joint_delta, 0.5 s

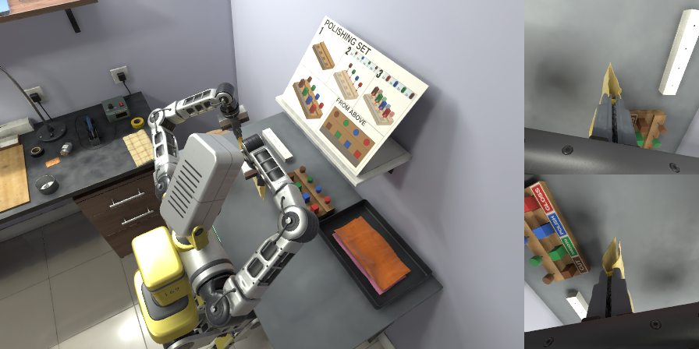R joints 128 -4 -92 85 -62 83 5, 343 129 973, 17 10 -98, -98 12 -15, 2. L joints 131 77 -99 107 -72 107 -63, 369 365 974, 15 -7 -99, 98 -11 15, 2. Torso joints 237. Base. Camera 11 -500 1881, 30 55 -78, 88 -48 -1

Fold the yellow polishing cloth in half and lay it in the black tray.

R501539501545499499506501 L496483508524514490541501 B500500500
